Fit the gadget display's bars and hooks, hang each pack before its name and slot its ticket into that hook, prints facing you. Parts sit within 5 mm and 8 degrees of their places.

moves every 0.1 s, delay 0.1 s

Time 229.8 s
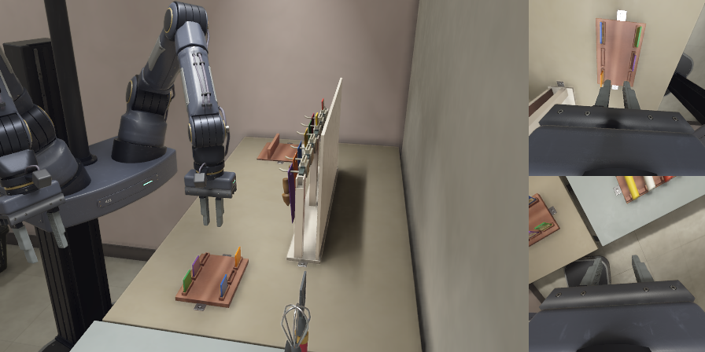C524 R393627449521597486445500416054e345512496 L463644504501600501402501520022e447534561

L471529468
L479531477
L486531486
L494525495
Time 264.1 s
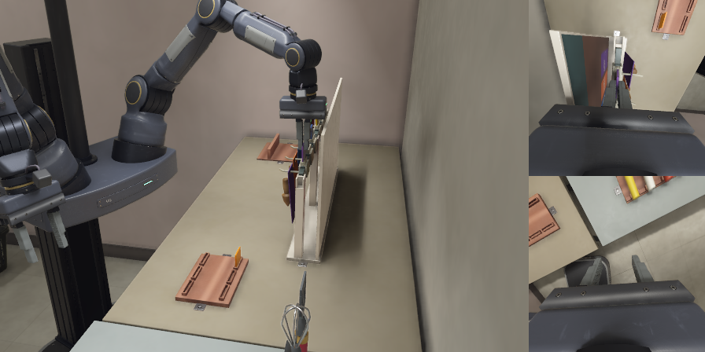C524 R393627449521597486445500416054e345512496 L521608542503600498402504521004e464529596

L498499501
L499500501
L500501501
L500503501
L499505501
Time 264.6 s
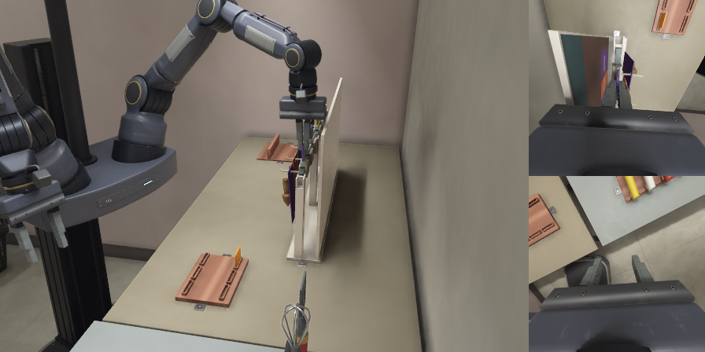C524 R393627449521597486445500416054e345512496 L521608542503600498402504521004e464529596

L498505501
L499504501
hold
hold
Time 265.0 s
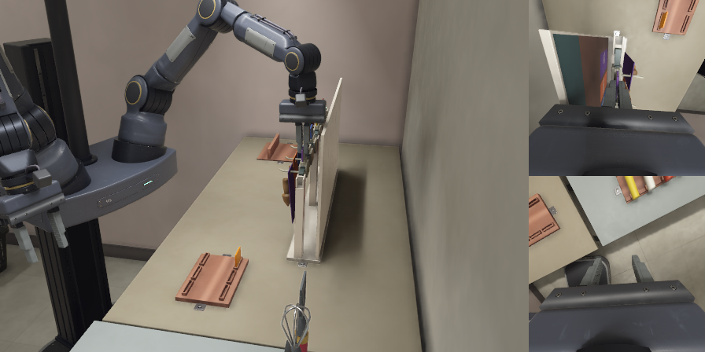C524 R393627449521597486445500416054e345512496 L520610542503600498402504521004e464529595

hold
hold
L499500501500500500518
hold
hold
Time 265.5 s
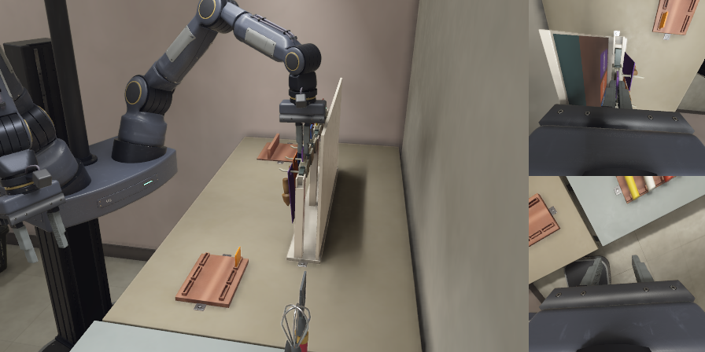C524 R393627449521597486445500416054e345512496 L520610542503600498402504521004e464529595

hold
hold
hold
hold
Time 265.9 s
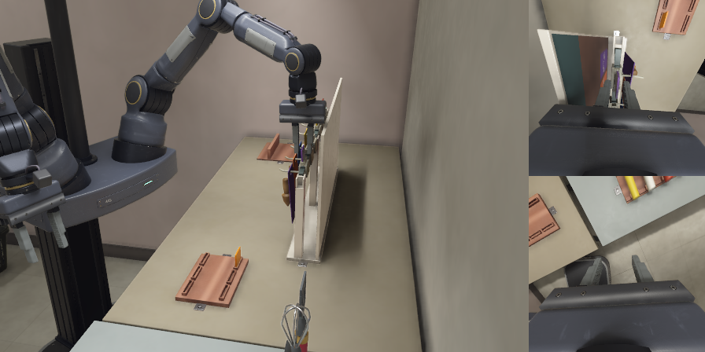C524 R393627449521597486445500416054e345512496 L520611542503600499402504521022e464530595

hold
L499496501
L499490501
L497484499
L493482496
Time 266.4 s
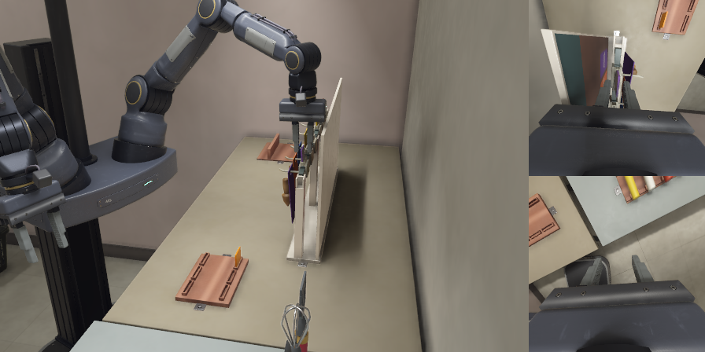C524 R393627449521597486445500416054e345512496 L520609542503600498402504521022e464529596

L486487490
L476499482
L469514476501500501500
L467527475
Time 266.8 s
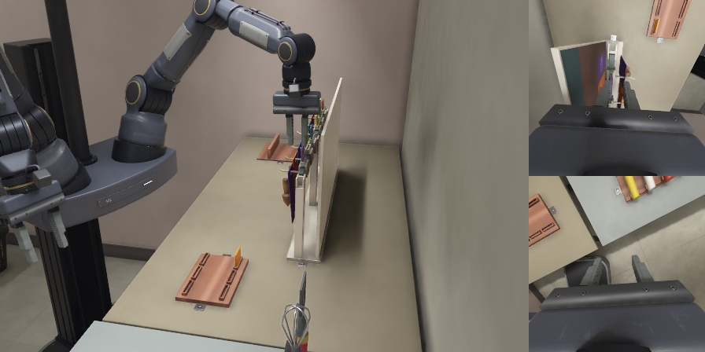C524 R393627449521597486445500416054e345512496 L516604539503600498402504520022e461527595

L468537476
L468542478
L470542481499500501500
L470544482
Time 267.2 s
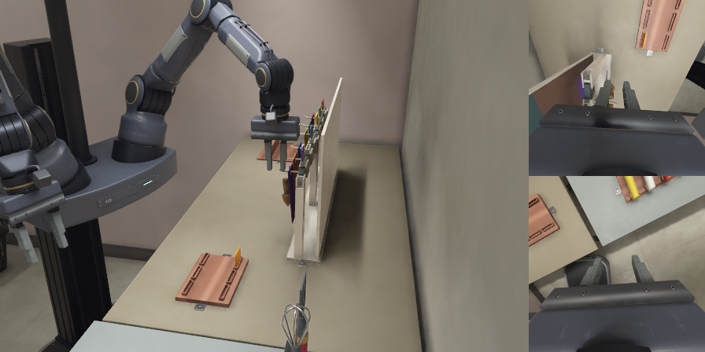C524 R393627449521597486445500416054e345512496 L502619527503600500402503521022e460528587

L470546483500500501500
L472544484
L471546485500500501500
L472546487
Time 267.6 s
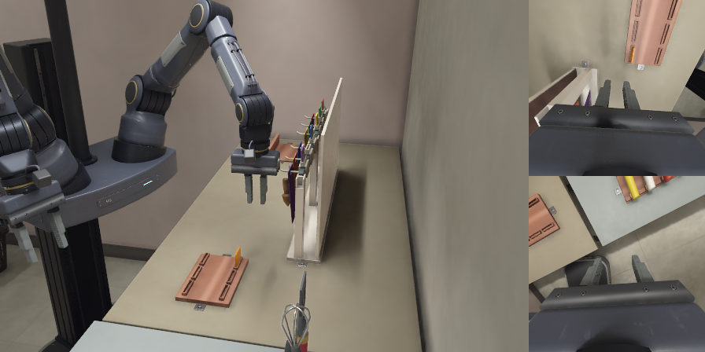C524 R393627449521597486445500416054e345512496 L489638520501600500402501520022e461534578

L475544490500500501500
L483541493
L490536496
L496526499
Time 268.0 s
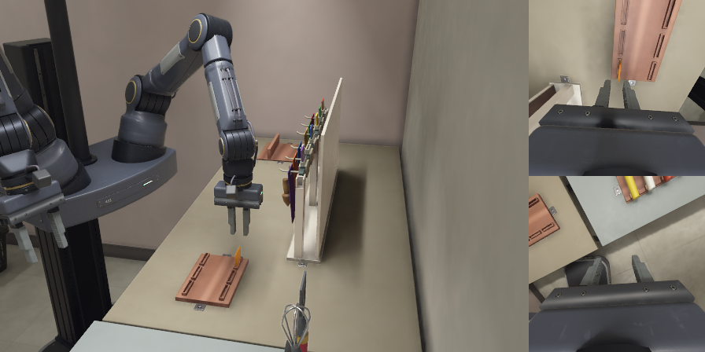C524 R393627449521597486445500416054e345512496 L480656515500600500402500520022e461542567

L499514501
hold
hold
L500499501
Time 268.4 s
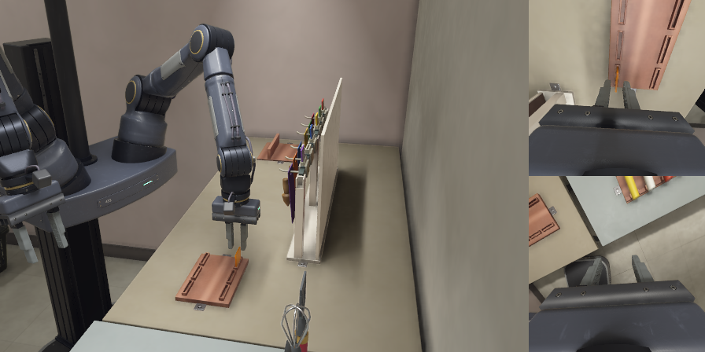C524 R393627449521597486445500416054e345512496 L479664514500600500402500520022e462547564

hold
L499502501
L499506501
L500510501
L500512501
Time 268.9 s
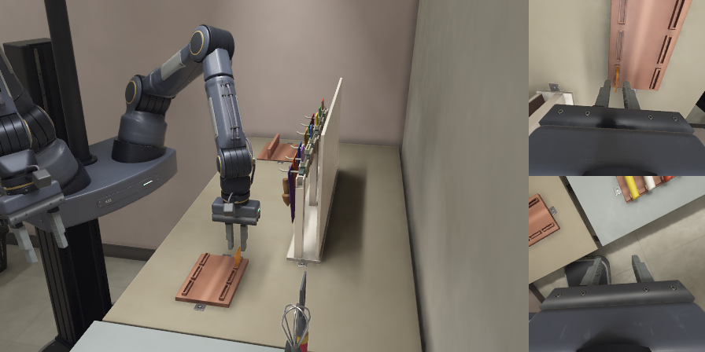C524 R393627449521597486445500416054e345512496 L478665514500600500402500520022e462547563

L500510501500500500497
L500505501
hold
L499500501
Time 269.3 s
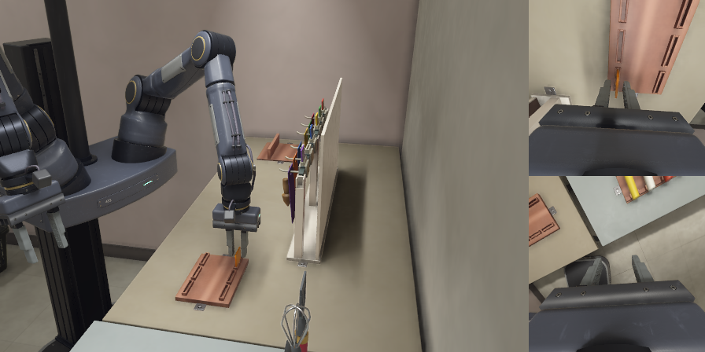C524 R393627449521597486445500416054e345512496 L479670514500600500402500520022e463550562

hold
L499500501500500500497
hold
L500499501500500500497
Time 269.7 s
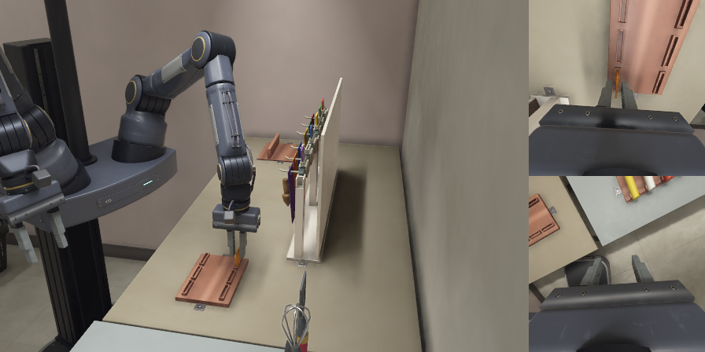C524 R393627449521597486445500416054e345512496 L479670514500600500402500520016e463550561

hold
L500499501500500500497
hold
L499499501500500500497
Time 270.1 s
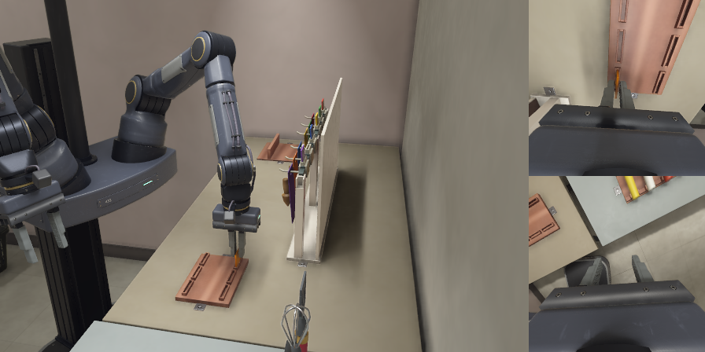C524 R393627449521597486445500416054e345512496 L479670514500600500402500520010e463550561

hold
L499499501500500500497
hold
L500497501
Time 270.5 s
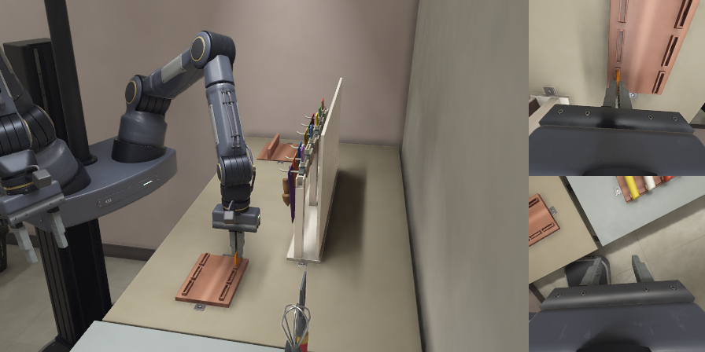C524 R393627449521597486445500416054e345512496 L478670514500600500402500520004e463550561

L500491501500500500507
L501480503
L502469508
L505461514
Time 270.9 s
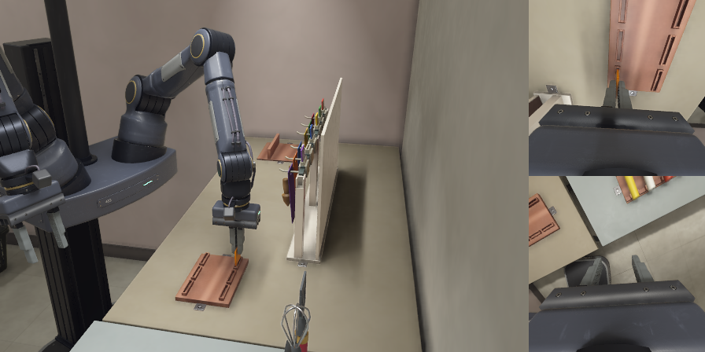C524 R393627449521597486445500416054e345512496 L479666515500600501402500520004e463548563

L509456523
L513454529500500500500
L516454531
L518453531
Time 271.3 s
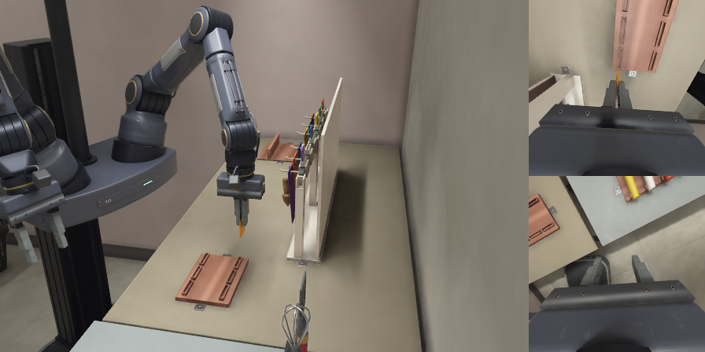C524 R393627449521597486445500416054e345512496 L482649523500600500402500521004e461535575

L520454530500500500500
L521455528
L523456528500500499500
L525457528
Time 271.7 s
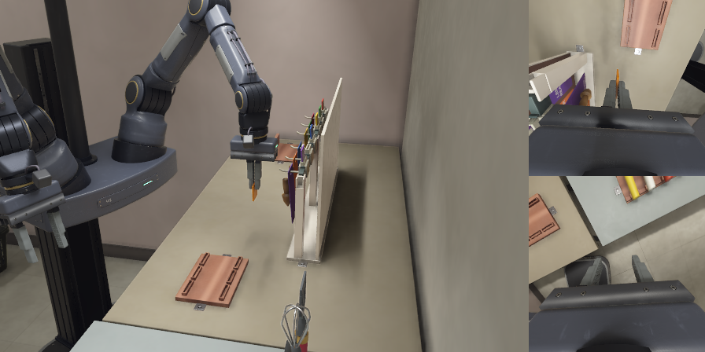C524 R393627449521597486445500416054e345512496 L491629535500600500402500520004e458526591

L528458530
L530460530
L533463531500500499500
L536470532
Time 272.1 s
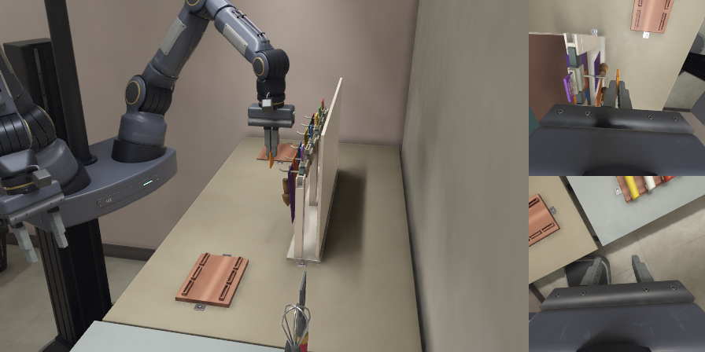C524 R393627449521597486445500416054e345512496 L502612547501600499402501521004e456521602

L539479533500500499500
L540488532500500498500
L535499527
L525507518
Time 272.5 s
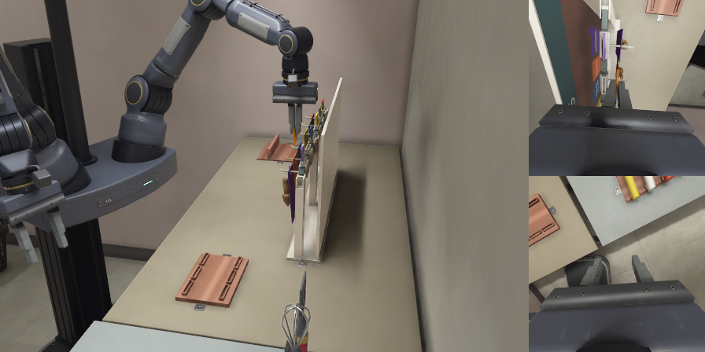C524 R393627449521597486445500416054e345512496 L518602560502600499402503521004e458522608

L512511508
L503509502
L499505501
hold
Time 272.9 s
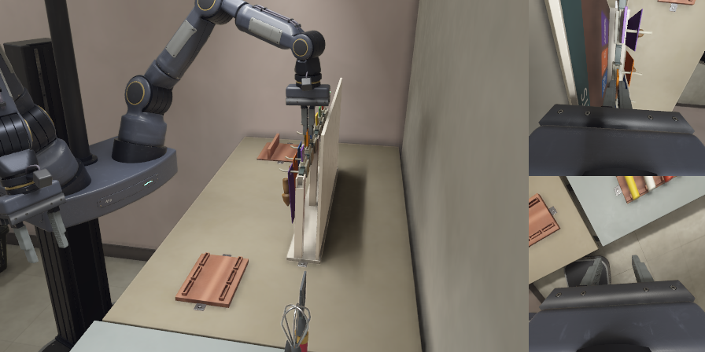C524 R393627449521597486445500416054e345512496 L525606564503600499402503521004e461525608

hold
L499499500
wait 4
L499500501
L500501501500500499500
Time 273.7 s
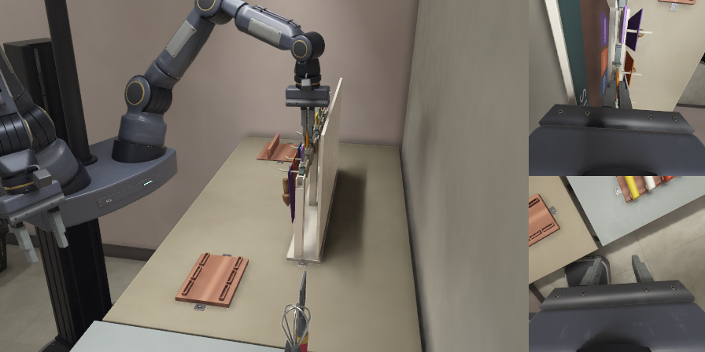C524 R393627449521597486445500416054e345512496 L525606564503600499402503521004e461525608

L500503501
L500504500
L499505500
L498505501
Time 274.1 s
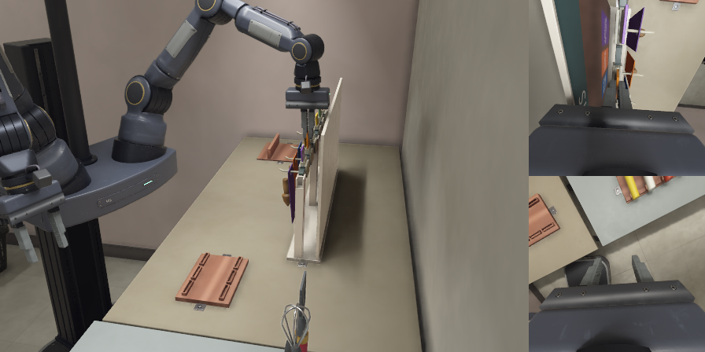C524 R393627449521597486445500416054e345512496 L525608564504600500402504521004e462525608

L498505501
L499504501
L499503501
hold
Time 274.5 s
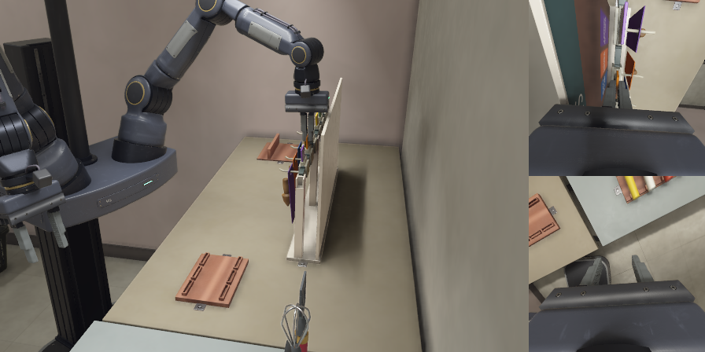C524 R393627449521597486445500416054e345512496 L525610564504600500402504521004e462526608

hold
hold
L499499501500500500518
hold
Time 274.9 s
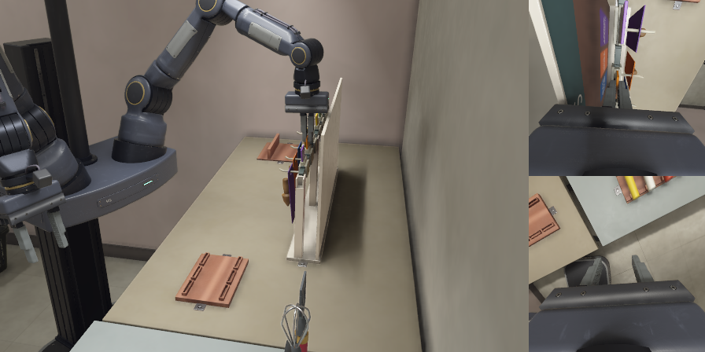C524 R393627449521597486445500416054e345512496 L525610564504600500402504521004e462526608

hold
hold
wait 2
L499498500
L499493500
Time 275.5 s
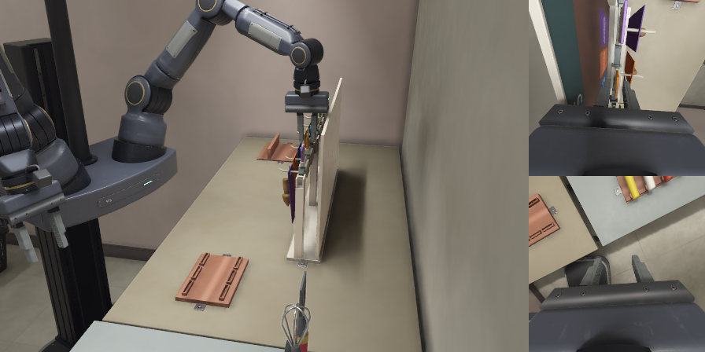C524 R393627449521597486445500416054e345512496 L525610564504600500402504521022e462526608

L499485500500500500508
L499475501
L498468501
L498464501
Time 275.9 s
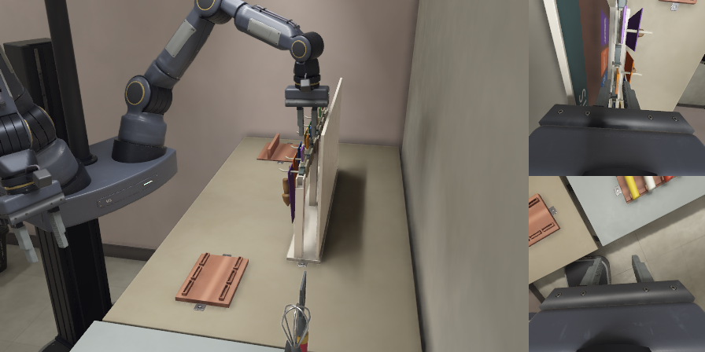C524 R393627449521597486445500416054e345512496 L525605564504600500402504521027e461525608

L499466500
L499476500
L499486501
hold
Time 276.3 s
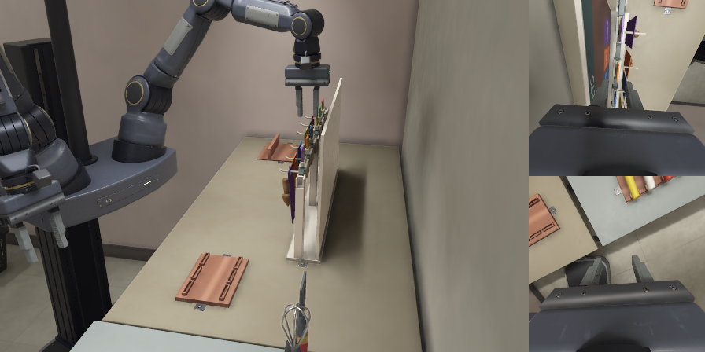C524 R393627449521597486445500416054e345512496 L524592564504600500402504521030e458523609

L500498501499500500500
hold
hold
hold
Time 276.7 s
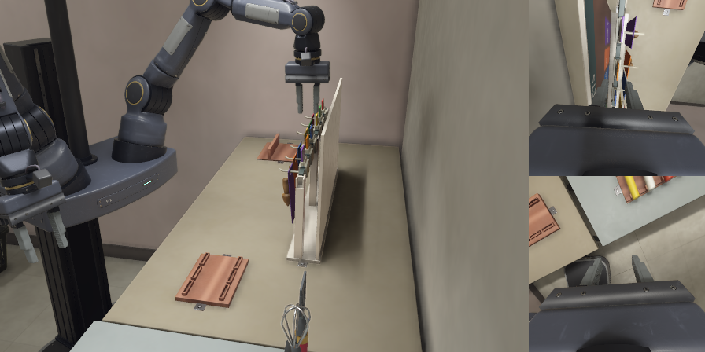C524 R393627449521597486445500416054e345512496 L525591564504600499402504521030e458522609

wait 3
L499501503500500500492
L500503508
L502508516
L504514528
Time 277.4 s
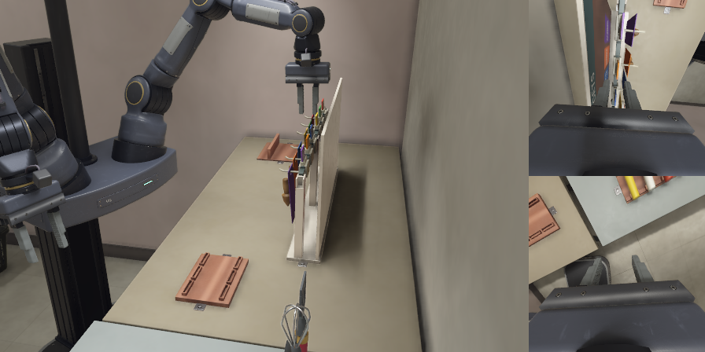C524 R393627449521597486445500416054e345512496 L525592566504600499402504521022e458522610

L506520537
L509521540
L509520537
L506514527
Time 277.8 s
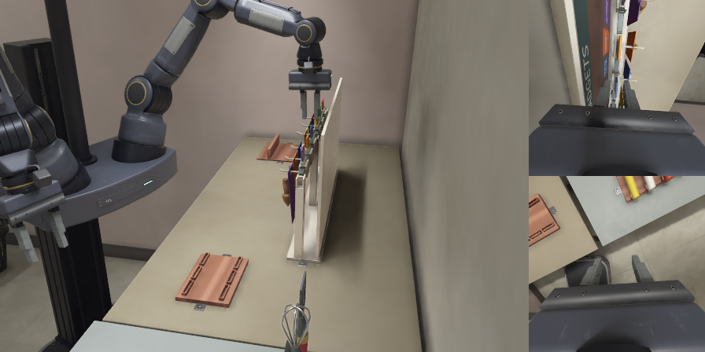C524 R393627449521597486445500416054e345512496 L528600581504600499402504521022e458522615

L503507515
L501502506
hold
hold
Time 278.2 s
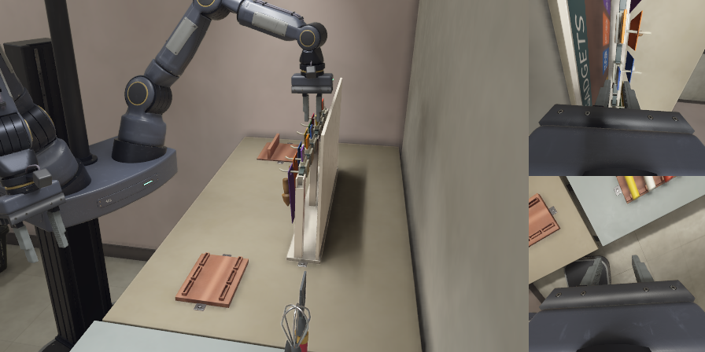C524 R393627449521597486445500416054e345512496 L530603586504600499402504521022e458523618

L499503500
L499507501
L499512501500499500500
L499514500
L499513500
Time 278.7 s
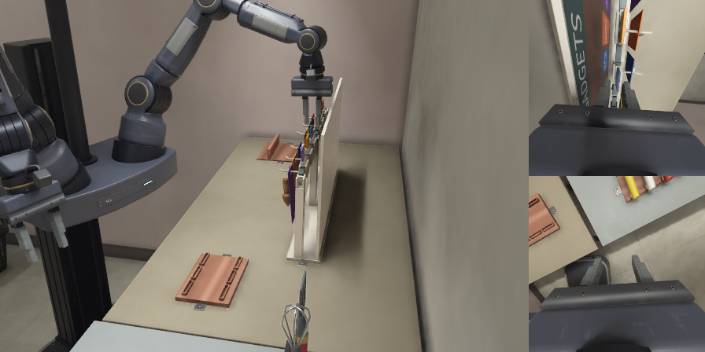C524 R393627449521597486445500416054e345512496 L530606586504600499402504520022e459524618

L499509501501500500497
L499505501
L499502500
hold
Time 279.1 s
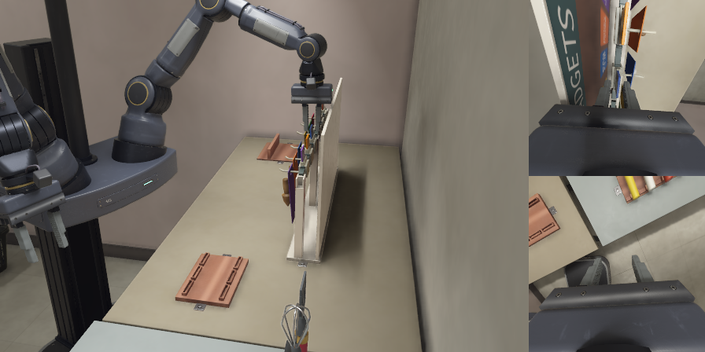C524 R393627449521597486445500416054e345512496 L530610586504600500402504520022e460525617

hold
hold
hold
L499499501499500500497
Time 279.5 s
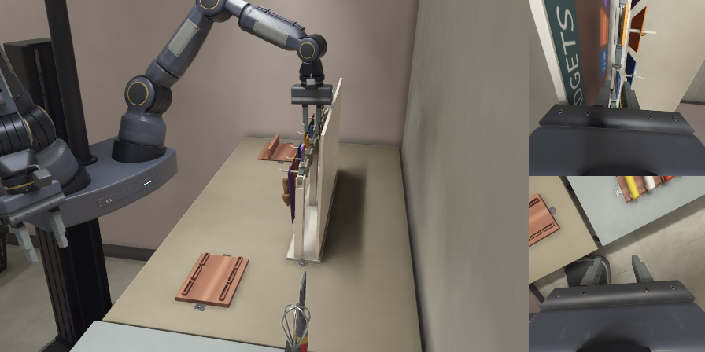C524 R393627449521597486445500416054e345512496 L530611586504600500402504520019e461525617

hold
L499499500500500500497
hold
L499499500500500499497
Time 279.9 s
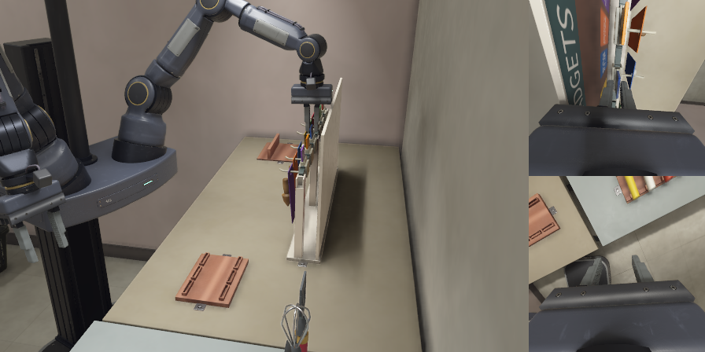C524 R393627449521597486445500416054e345512496 L530610586504600499402504520013e460525617

hold
L499499501500500500497
hold
L499500501500500500497
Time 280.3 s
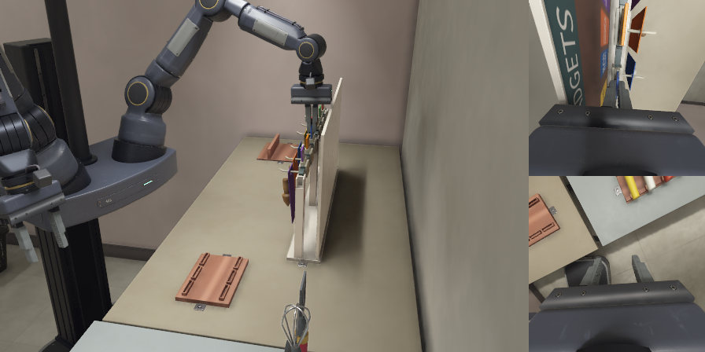C524 R393627449521597486445500416054e345512496 L530610586504600499402504520004e460524617

hold
hold
L500500501500500500507
hold
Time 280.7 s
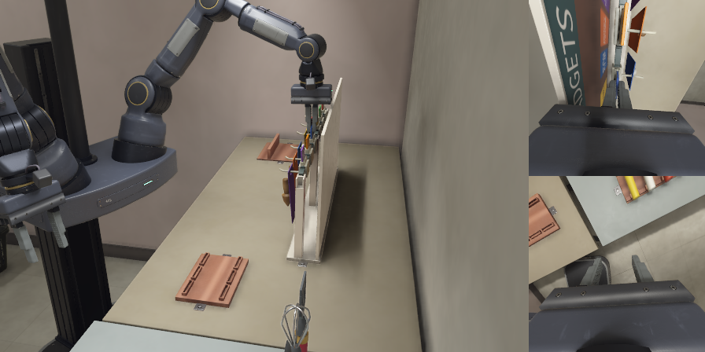C524 R393627449521597486445500416054e345512496 L530610586504600499402504520004e460524617

L499499501
L498498501
hold
hold
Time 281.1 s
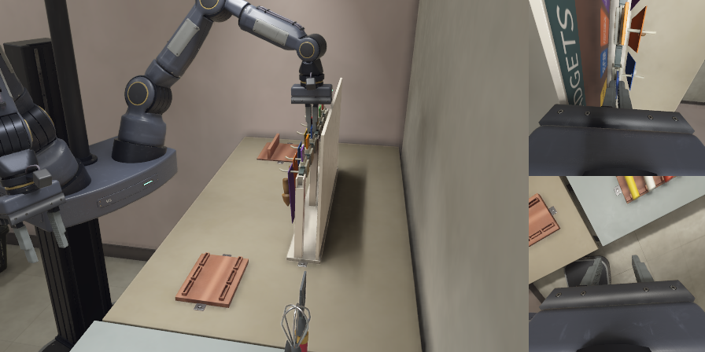C524 R393627449521597486445500416054e345512496 L530610586504600499402504520004e460524617

hold
L499500500
hold
hold
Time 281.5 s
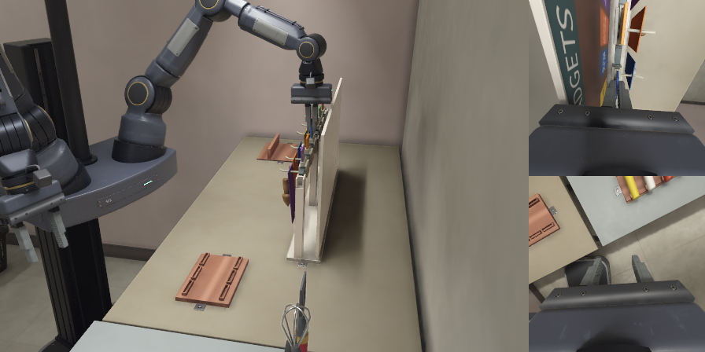C524 R393627449521597486445500416054e345512496 L530610586504600499402504520004e460524617

hold
L499499501500501500518
hold
L499499501500500500500
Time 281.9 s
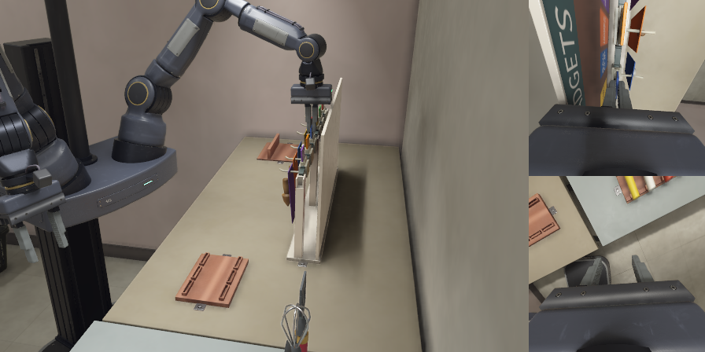C524 R393627449521597486445500416054e345512496 L530610586504600499402504521004e460524617

hold
hold
hold
L499496500
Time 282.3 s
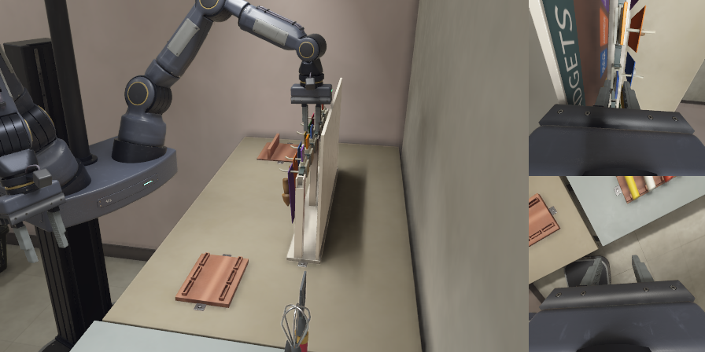C524 R393627449521597486445500416054e345512496 L529610586504600499402504521022e460524617

L499491500
L498483498500500500508
L497476493
L495472483
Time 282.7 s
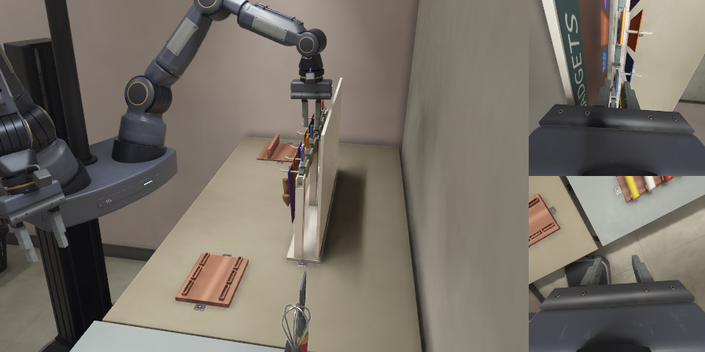C524 R393627449521597486445500416054e345512496 L529606586504600500402504520022e459524617

L492473470
L490475461
L490478459
L492482466
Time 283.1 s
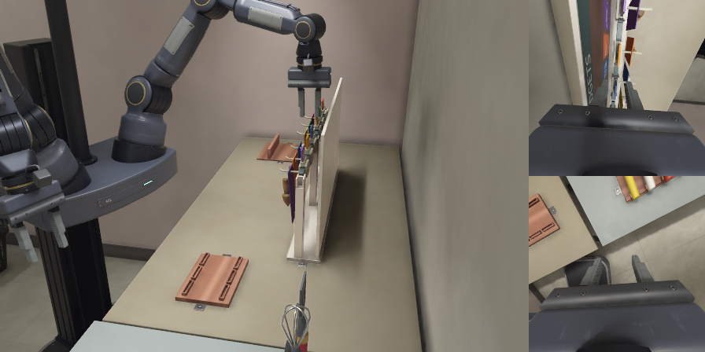C524 R393627449521597486445500416054e345512496 L526595573504600500402504520030e458522614

L495487477
L497493489
hold
hold
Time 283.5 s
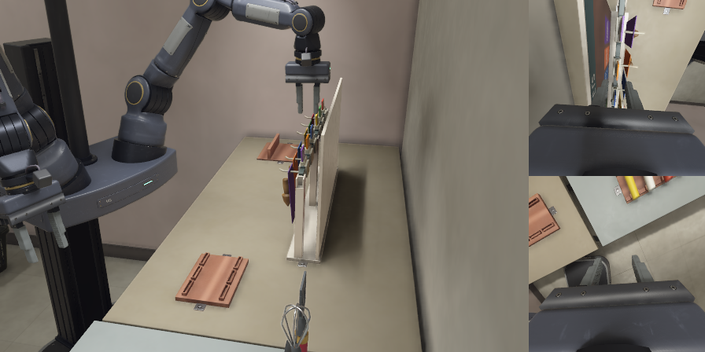C524 R393627449521597486445500416054e345512496 L525591564504600500402504521030e458523609

hold
hold
hold
hold
